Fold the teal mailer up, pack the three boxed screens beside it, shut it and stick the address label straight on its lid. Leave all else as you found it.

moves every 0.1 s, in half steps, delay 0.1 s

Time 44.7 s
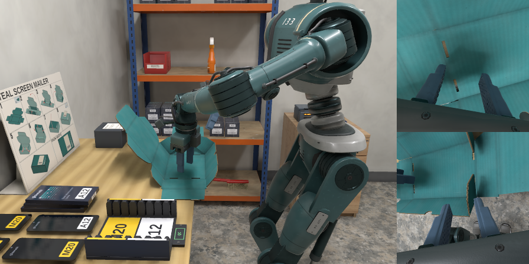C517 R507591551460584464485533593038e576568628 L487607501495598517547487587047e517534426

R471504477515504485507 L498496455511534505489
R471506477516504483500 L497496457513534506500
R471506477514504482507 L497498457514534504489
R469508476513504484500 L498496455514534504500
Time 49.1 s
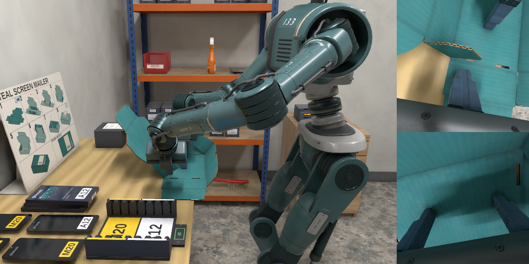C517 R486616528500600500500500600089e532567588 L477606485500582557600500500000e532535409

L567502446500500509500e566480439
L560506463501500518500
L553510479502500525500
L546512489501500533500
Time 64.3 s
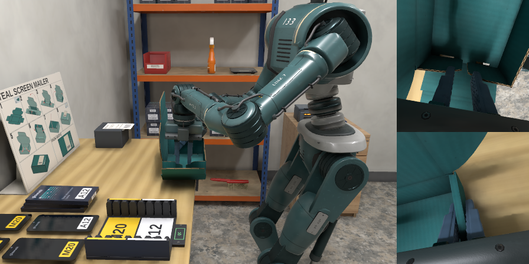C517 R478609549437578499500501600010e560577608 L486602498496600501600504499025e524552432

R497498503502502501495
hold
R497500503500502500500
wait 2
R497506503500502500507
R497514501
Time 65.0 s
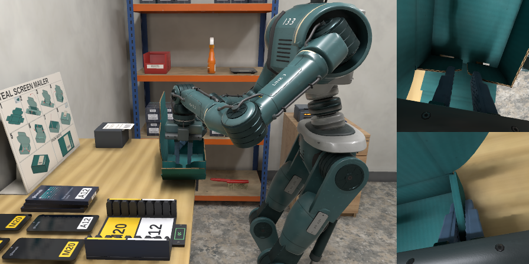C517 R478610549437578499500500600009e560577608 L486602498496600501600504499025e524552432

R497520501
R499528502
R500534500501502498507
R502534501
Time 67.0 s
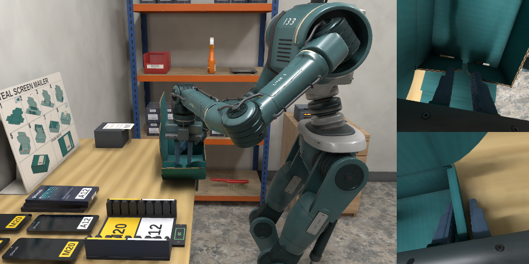C517 R478614550438578506499491600020e559578605 L486602498496600501600504499025e524552432

R511448494484502497515 L502498494
R522432499491502485500 L502466494
R527440499498502480517 L501446492501492503500
R521458496499500482500 L501450483505478509500
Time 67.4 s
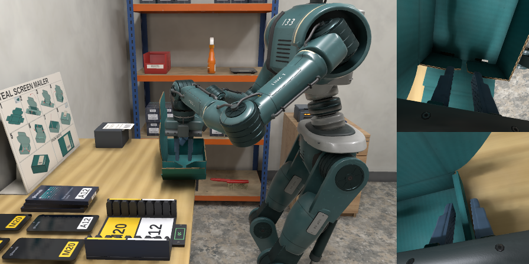C517 R482602549444583500501500600029e558577607 L486597497496600500600504500027e524551431

R517472496499500487505 L500462474509470510495
R514478497501500487500 L500468470508468512500
R514478497501500487500 L499472471508468512494e520490463
R514478497501500487500 L499476471510468511500
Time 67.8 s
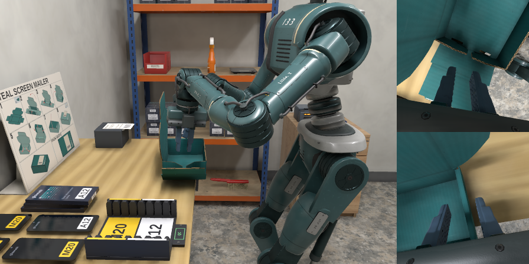C517 R486596549453588500500500600038e554576605 L486589491487599504597512522020e527549424

R511486494501500487504 L499484473513468510500
R507496490499500487500 L494494473518470510500
R502502486499500487500 L491502474519472511500
R500504485501500487500 L491506474520472509500
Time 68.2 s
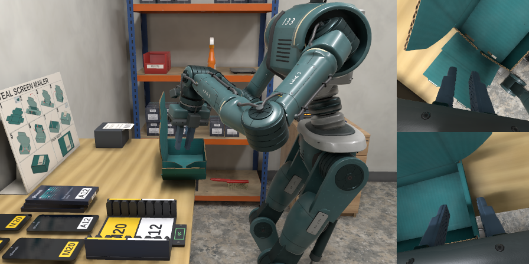C517 R488594547462592500500500600042e551575602 L485586485478597511588515545020e533548416

R502504486501500487505 L493506475520472509500
R502502486499500487500 L491504474519472511500
R502502486498500488500 L491504474519472511500
R502504486500500489500 L491506474520472509500
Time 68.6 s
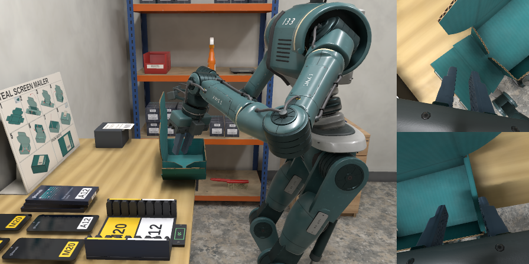C517 R488594543472596500500500600047e546575596 L483587479466592521573512567020e545549407

R502504486501500487504 L493504475520472509500
R500502485499500487500 L491504474519472511500
R500502485499500487500 L491504474521472511500
R502504486501500487500 L491504474522472510500
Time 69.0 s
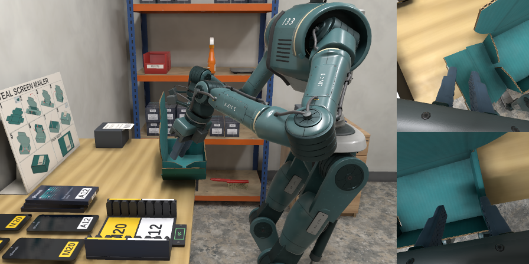C517 R489595540482598500500500600051e543574591 L481587473454585526556505582020e555548401

R502502486501500487504e483494484 L491506474520472509500
R502502486498500488500e481490489 L491506474519472511500
R502504486498500488500e479488493 L491504474519472511500
R502504486501500487500e476484496 L491502474520472509500
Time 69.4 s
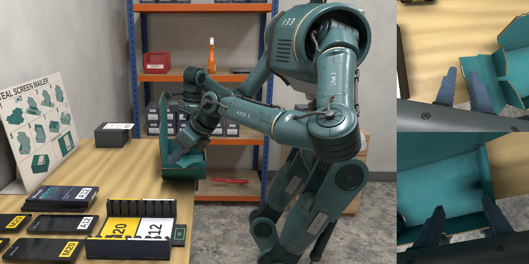C517 R489595537491600500500500600055e539573588 L480588467443577528538494592020e563546397

R502504486501500487505e475482498 L491504474520472509500
R502502486499502487500e477482497 L491506474521470511500
R500502489500502491500e484488497 L495504481516478509500
R500502496500500496500 L498502490507490503500
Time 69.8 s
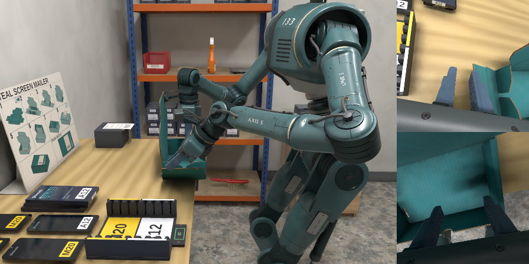C517 R489596534500600500501500600060e534569588 L478589462432569527520482596020e570546396

hold
R500500500
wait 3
L502498501
R502500501
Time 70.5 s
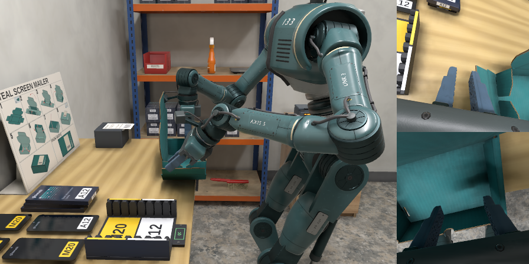C517 R489596533500600500501500600060e534569588 L478589462432568526519482596020e570547396

hold
hold
hold
R498532499500498500500e499496517 L502516501500498500500
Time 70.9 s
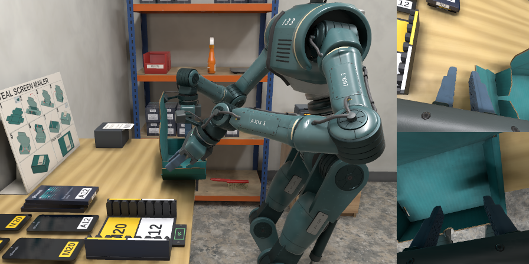C517 R490596534500600500501500600060e534569588 L478589462432568526519482596020e570546396

R496566498500496500500e504498521 L504534502500496500500
R494582498e512506512 L506542502500496500500
R495576496500498500500 L504536502500498500503
R499556497 L502524505500498500500
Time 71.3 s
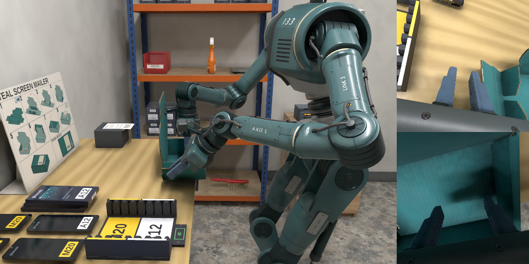C517 R489609533501600500499500600060e535569590 L479596462431568525517482597020e572550398

R500534500499498502500 L500512509500498500504
R500524500 L499504508
R500522500 L500500511500500500514
R500520500 L498488521
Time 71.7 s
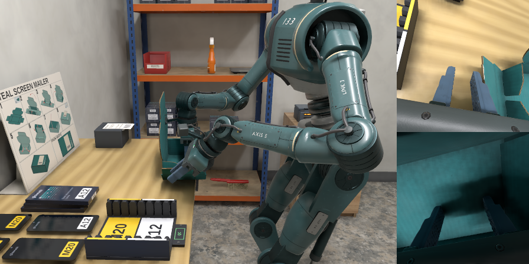C517 R489616533500600500498500600060e537571590 L479598464431568524516482597028e572553400

L495476533500500500518
L494470539
L493470541
L494472550
